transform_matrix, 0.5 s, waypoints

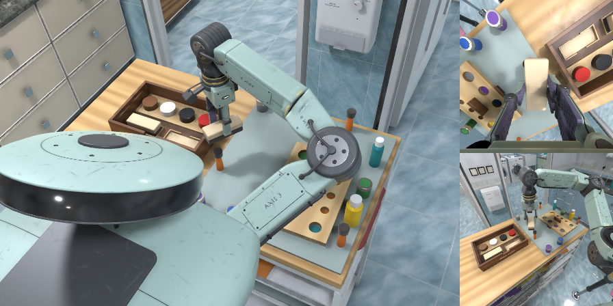R 610 133 149, 0 -1 -100, 56 83 -1, 38. Base. Camera -87 -342 997, 55 36 -75, 48 -88 -8
matrix: -0.832 0.556 -0.002 0.610 0.556 0.831 -0.007 0.133 -0.002 -0.007 -1.000 0.149; gripper: 0.038
base: 0.000 0.000 0.000

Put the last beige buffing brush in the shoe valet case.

matrix: -0.277 0.961 0.004 0.611 0.961 0.277 0.000 0.239 -0.001 0.004 -1.000 0.127; gripper: 0.000
